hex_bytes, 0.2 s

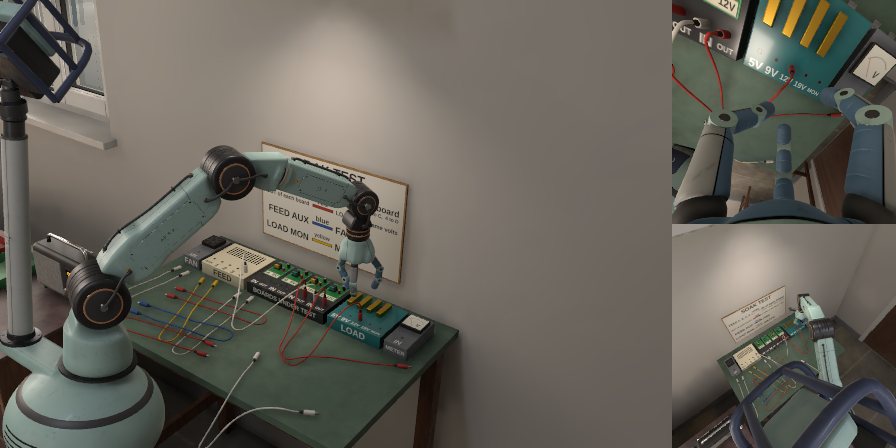R 80 969 1568, 0 100 1, 77 0 -64, 47, tips 0 -21 147, 46 27 147, -17 10 147. Base. Camera 1131, 1 45 89, 100 -3 0

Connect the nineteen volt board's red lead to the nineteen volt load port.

784A638087F880A9C2ABB800800800800800800800800800800800800
